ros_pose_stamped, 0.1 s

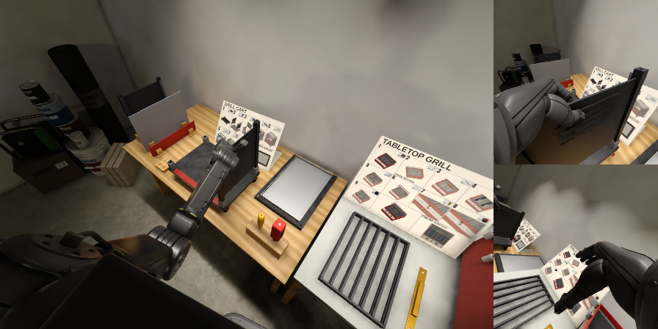R 402 -421 503, 39 35 -86, 82 29 49, 81, tips 13 -10 103, 18 89 104, 3 90 105, -11 90 102, -24 88 86. L 645 322 376, 63 -16 -76, -38 -91 -13, 0, tips 12 -31 104, 17 -42 105, 2 -40 103, -9 -38 102, -22 -39 91. Base. Head 24 49. Camera 127 31 960, 60 27 -75, 40 -91 0
right_pose: {position: {x: 0.4020, y: -0.4206, z: 0.5030}, orientation: {x: 0.536, y: 0.800, z: 0.261, w: 0.066}}
right_gripper: {position: 0.0806}
right_thumb: {thumb_x: 0.0126, thumb_y: -0.0105, thumb_z: 0.1033}
right_index: {index_x: 0.0177, index_y: 0.0891, index_z: 0.1042}
right_middle: {middle_x: 0.0033, middle_y: 0.0897, middle_z: 0.1052}
right_ring: {ring_x: -0.0105, ring_y: 0.0900, ring_z: 0.1021}
right_little: {little_x: -0.0237, little_y: 0.0879, little_z: 0.0857}
left_pose: {position: {x: 0.6452, y: 0.3223, z: 0.3757}, orientation: {x: 0.914, y: -0.206, z: 0.349, w: 0.009}}
left_gripper: {position: 0.0000}
left_thumb: {thumb_x: 0.0125, thumb_y: -0.0314, thumb_z: 0.1041}
left_index: {index_x: 0.0171, index_y: -0.0424, index_z: 0.1054}
left_middle: {middle_x: 0.0020, middle_y: -0.0404, middle_z: 0.1029}
left_ring: {ring_x: -0.0092, ring_y: -0.0384, ring_z: 0.1016}
left_little: {little_x: -0.0221, little_y: -0.0392, little_z: 0.0910}
base: {forward: 0.0000, left: 0.0000, turn_left: 0.000}
head: {pan: 0.415, tilt: 0.851}

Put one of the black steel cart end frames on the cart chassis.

right_pose: {position: {x: 0.4011, y: -0.4208, z: 0.5032}, orientation: {x: 0.536, y: 0.800, z: 0.261, w: 0.066}}
right_thumb: {thumb_x: 0.0125, thumb_y: -0.0103, thumb_z: 0.1033}
right_index: {index_x: 0.0178, index_y: 0.0890, index_z: 0.1043}
right_middle: {middle_x: 0.0033, middle_y: 0.0896, middle_z: 0.1053}
right_ring: {ring_x: -0.0106, ring_y: 0.0899, ring_z: 0.1022}
right_little: {little_x: -0.0237, little_y: 0.0878, little_z: 0.0858}
left_pose: {position: {x: 0.6445, y: 0.3211, z: 0.3770}, orientation: {x: 0.914, y: -0.206, z: 0.348, w: 0.009}}
left_thumb: {thumb_x: 0.0130, thumb_y: -0.0439, thumb_z: 0.0986}
left_index: {index_x: 0.0166, index_y: -0.0349, index_z: 0.1024}
left_middle: {middle_x: 0.0030, middle_y: -0.0379, middle_z: 0.1019}
left_ring: {ring_x: -0.0092, ring_y: -0.0369, ring_z: 0.1011}
base: {forward: 0.0000, left: 0.0001, turn_left: 0.000}
head: {pan: 0.414, tilt: 0.851}
